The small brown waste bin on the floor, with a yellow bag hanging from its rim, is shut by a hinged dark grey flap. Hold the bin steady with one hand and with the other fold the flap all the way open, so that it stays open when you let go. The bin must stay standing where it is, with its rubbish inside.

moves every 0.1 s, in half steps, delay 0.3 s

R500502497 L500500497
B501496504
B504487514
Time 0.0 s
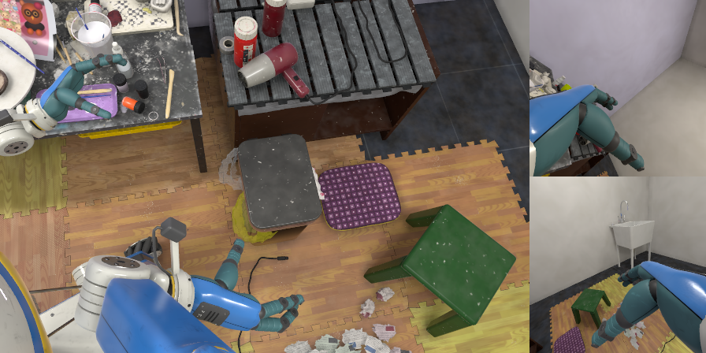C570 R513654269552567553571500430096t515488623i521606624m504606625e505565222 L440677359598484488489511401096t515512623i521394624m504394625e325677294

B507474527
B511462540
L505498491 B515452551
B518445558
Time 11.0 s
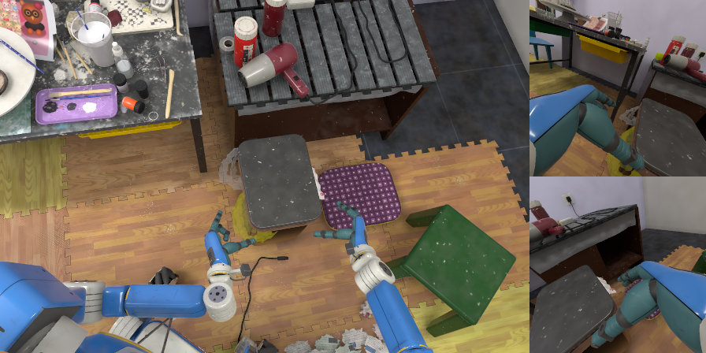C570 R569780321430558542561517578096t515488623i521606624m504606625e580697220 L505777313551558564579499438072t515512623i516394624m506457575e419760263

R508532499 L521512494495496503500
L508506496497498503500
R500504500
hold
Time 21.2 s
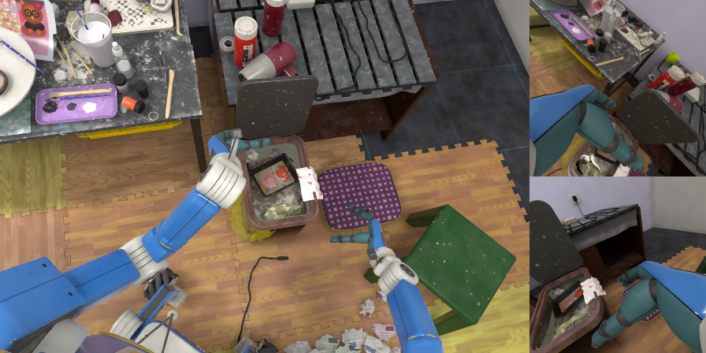C570 R577775318428558538556517581096t515488623i521604625m504606626e581690222 L506718354566550557575448459071t515512623i515396624m506457574e448744286

hold
hold
hold
hold
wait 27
done
